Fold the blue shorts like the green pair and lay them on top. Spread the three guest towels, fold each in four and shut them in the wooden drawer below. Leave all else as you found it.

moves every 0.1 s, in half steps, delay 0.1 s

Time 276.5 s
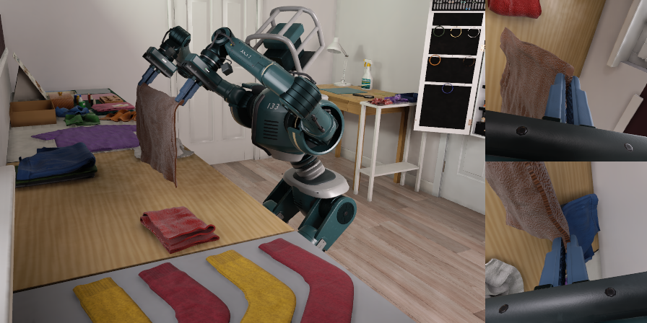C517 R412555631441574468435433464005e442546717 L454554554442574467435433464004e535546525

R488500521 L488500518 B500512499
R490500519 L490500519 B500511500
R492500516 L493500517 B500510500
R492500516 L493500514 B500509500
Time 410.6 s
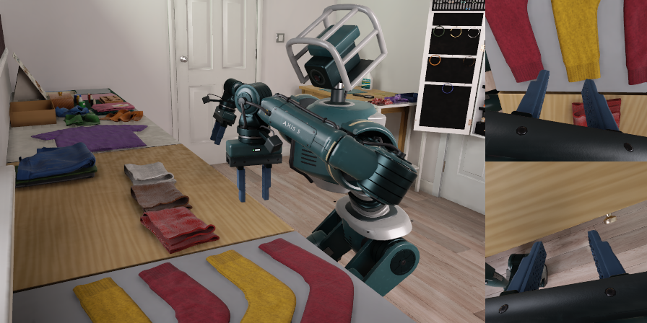C517 R472612660465593490468498595055e547592701 L504593472500600500403500477041e564568437

R510522547502496511500
R509522542501496513500e552536486
R506524538501496513500e549538484
R506530535501496513500
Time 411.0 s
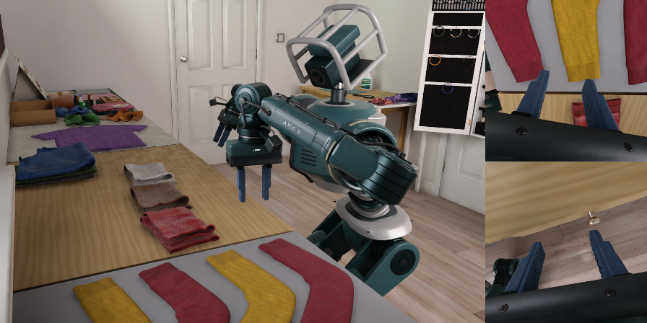C517 R474617670457590489465495593055e560599699 L504593472500600500403500478041e564568437

R506532535500494514503
R507534533500494514500
R506538530500494514500
R506542528500494514500e540534471
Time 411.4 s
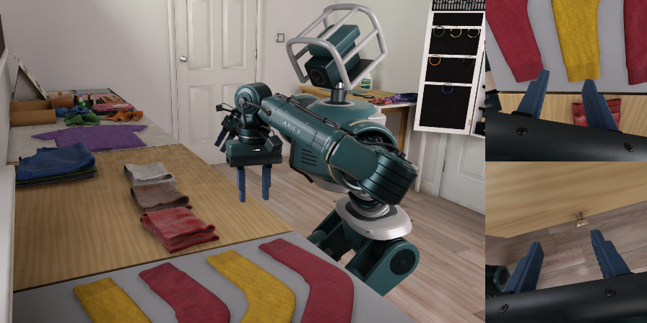C517 R475624678448585487462490592058e571606695 L504593472500600500403500477041e564568437

R505542525500496514500e534534470
R505544522500496514500e534530470
R502544518500494514500e534516474
R503548514500494514500e535502480
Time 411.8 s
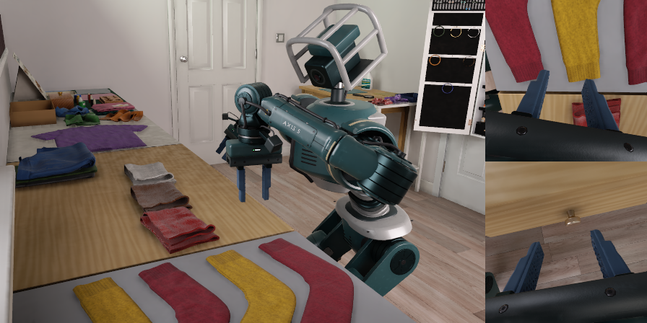C517 R475634683440578485459486590058e580613689 L504593472500600500403500477041e564568437

R505548511501494513500e534494484
R503532507501496510500e521494490
R501514503
hold
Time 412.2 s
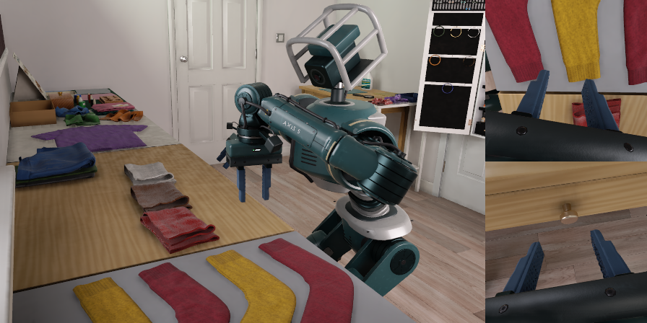C517 R476642685434573483457482589058e586613685 L504592472500600500403500477041e564568437

hold
R493508500
R486516500e488486514
R482520498e486480517
